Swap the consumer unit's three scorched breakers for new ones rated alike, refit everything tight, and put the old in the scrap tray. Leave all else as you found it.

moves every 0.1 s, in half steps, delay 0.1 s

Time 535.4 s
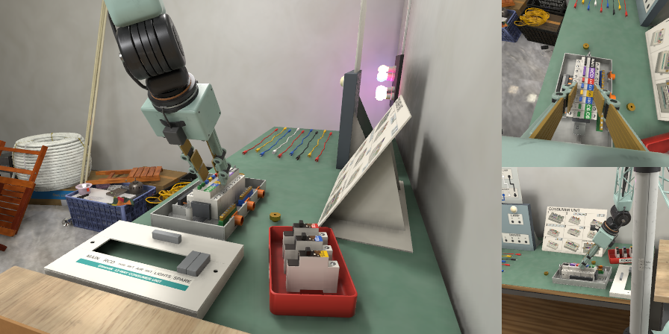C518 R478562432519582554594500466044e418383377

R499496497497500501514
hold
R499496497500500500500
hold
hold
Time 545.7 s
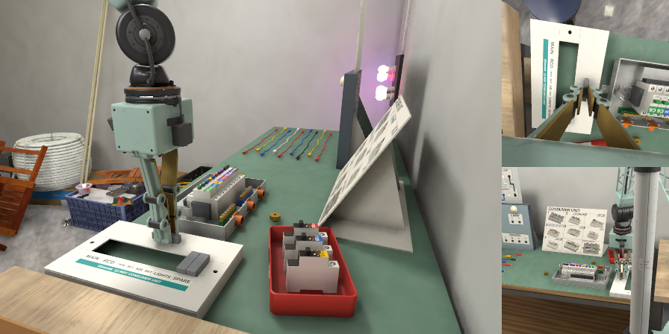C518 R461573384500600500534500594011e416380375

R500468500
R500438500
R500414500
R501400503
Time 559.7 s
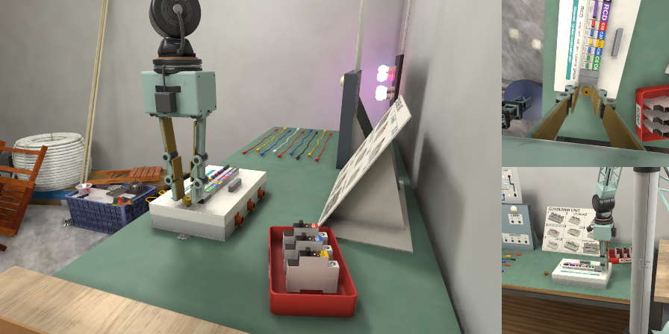C518 R467562405501600500595499468032e409376387

R513500484
R523500518
R517500540
R506500537
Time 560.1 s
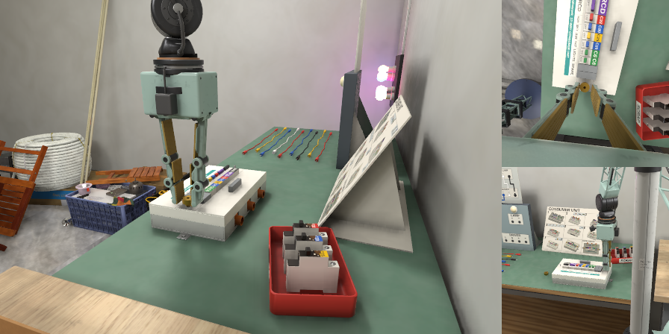C518 R469562404500600500595500467031e410376385

R487500516
R477500482
R481500459
R494500463
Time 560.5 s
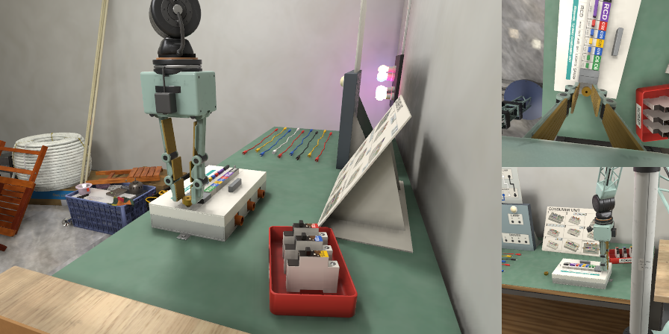C518 R467562405501600500595499468032e409376387

R511500485
R523500518
R520500539
R506500537
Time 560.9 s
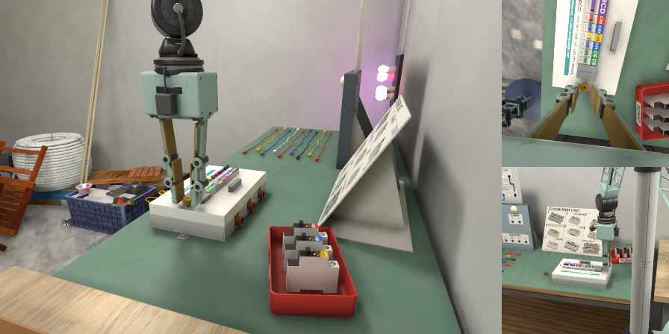C518 R469562404499600500595501467031e410376385

R487500516
R477500482
R481500459
R492500462
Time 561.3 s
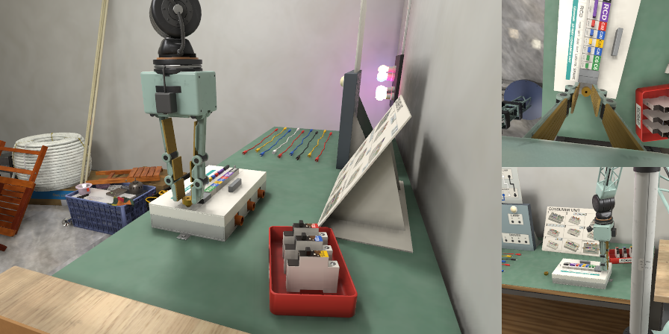C518 R467562405501600500595499467031e409376387

R511500485
R523500518
R518500538
R506500537
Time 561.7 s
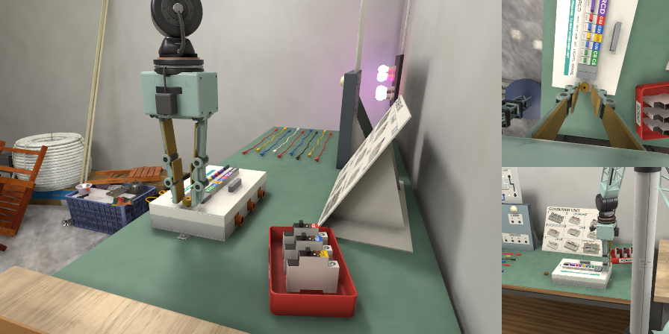C518 R469562404500600500595501467031e410376385

R487500516
R477500482
R481500459
R494500463
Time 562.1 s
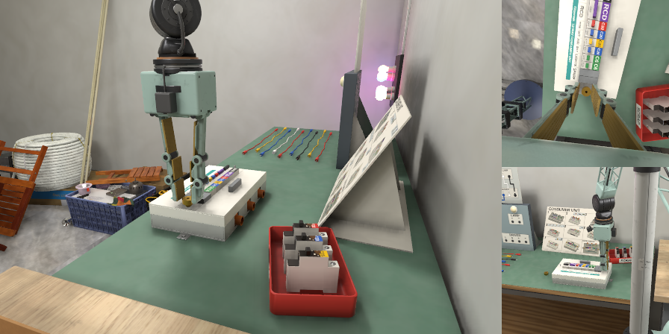C518 R467562405501600500595499467031e409376387

R513500486
R523502518
R518500538
R506500535
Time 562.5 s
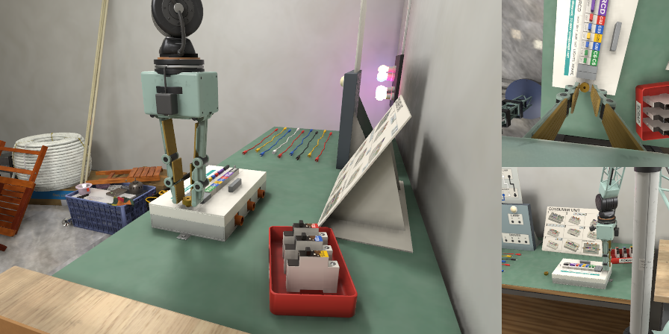C518 R469562404499600500595501467031e410376385

R487500516
R477500483
R480500461
R492500462
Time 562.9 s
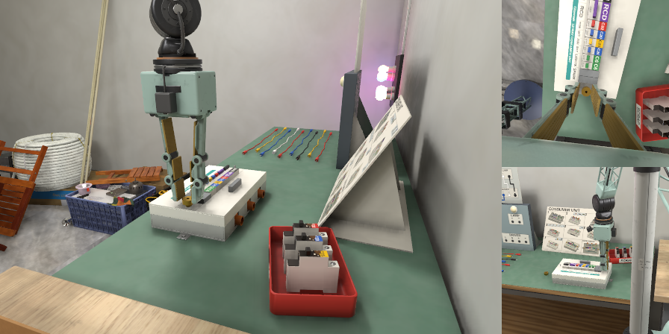C518 R467562405501600500595499467031e409376387

R512500483
R523500518
R517500540
R506500537
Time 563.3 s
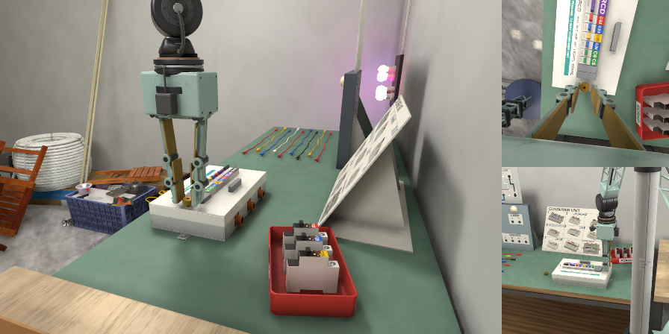C518 R469562404500600500595501467031e410376385

R487500516
R477500482
R479500458
R487500464
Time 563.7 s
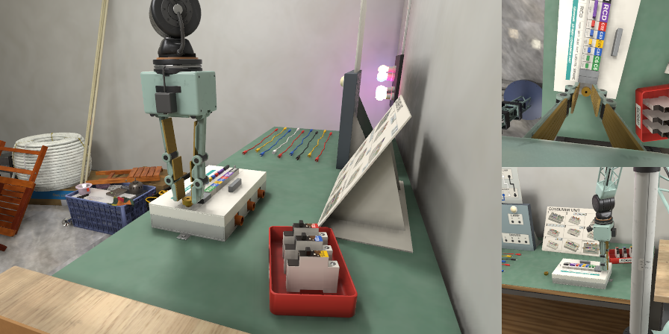C518 R467562405501600500595499467031e409376387

R500500485
R503500497
R503500497
hold
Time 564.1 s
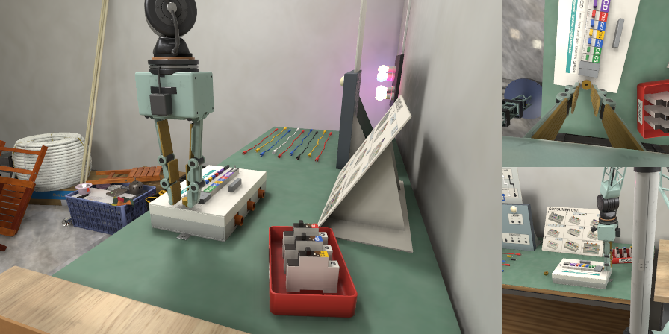C518 R467562401500600500595500467031e410375384

hold
R505500498
R511500500
R517500521
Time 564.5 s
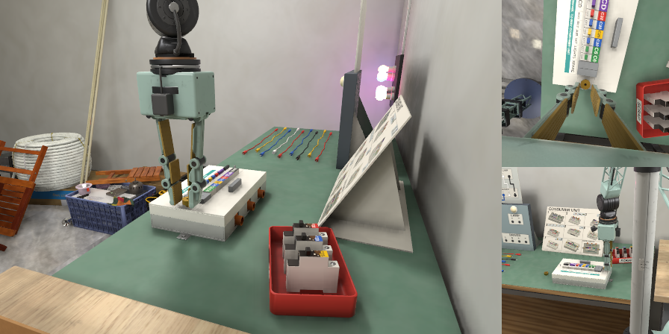C518 R467562401500600500595500467031e410376384

R519500541
R506500537
R487500516
R477500483
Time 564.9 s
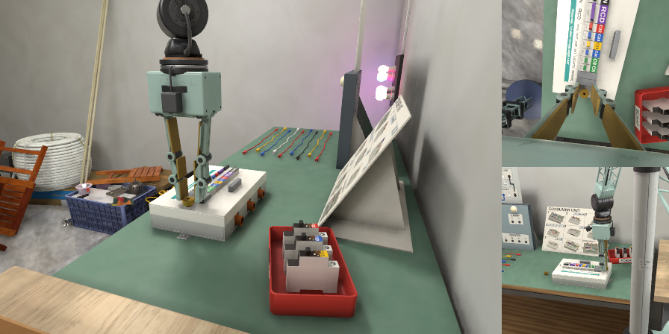C518 R469562407499600499595500467031e410377387

R480500461
R492500462
R512500483
R523500518
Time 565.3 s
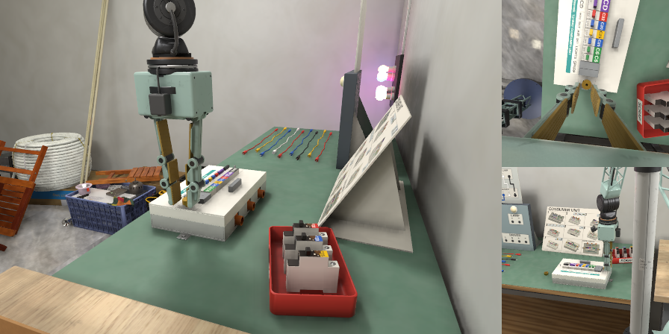C518 R467562401501600500595499467031e410375384

R519500541
R506500537
R487500516
R476500481
